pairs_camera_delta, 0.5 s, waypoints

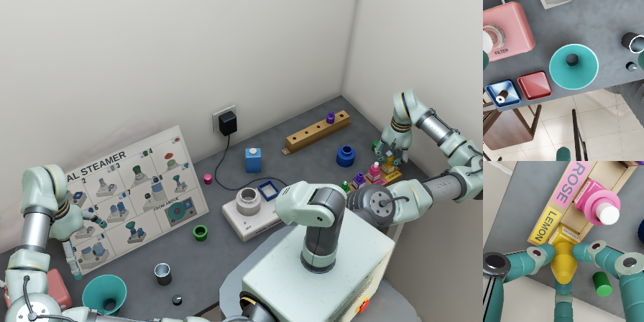R 473 -8 1672, 2 64 77, -54 -64 55, 20, tips 0 -18 147, 16 9 146, -16 10 146. L -399 201 1262, 2 64 77, 70 -56 45, 142, tips 0 82 147, 71 -41 147, -71 -41 147. Base. Camera 1378, -2 -64 -77

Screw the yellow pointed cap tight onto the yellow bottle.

R: position x=+0 y=+0 z=+1 grip=+12 thumb thumb_x=+0 thumb_y=-7 thumb_z=+0 index index_x=+5 index_y=+3 index_z=+0 middle middle_x=-4 middle_y=+2 middle_z=+0 | L: position x=+0 y=+0 z=+0 | base forward=+0 left=+0 turn_left=+0.0
